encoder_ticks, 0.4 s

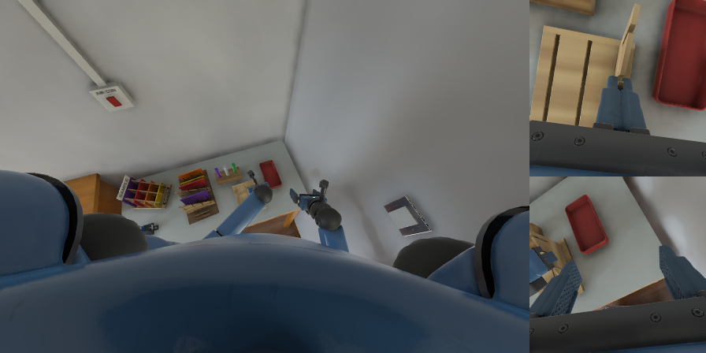R joints -11 -33 131 4 -55 -172, 376 -143 204, 66 19 -73, 10 -98 -16, 94. L joints -36 -6 94 -27 -74 -115, 436 73 77, 46 20 -86, 40 -92 0, 4. Torso joints 820. Base. Camera 91 5 924, 44 3 -90, 7 -100 0
1920,1670,3537,2095,1428,88,94,1633,1982,3113,1740,1212,735,4,820,0,0,2048

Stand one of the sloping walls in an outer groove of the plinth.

1919,1670,3539,2094,1426,89,94,1634,1979,3117,1741,1212,734,19,819,0,0,2048
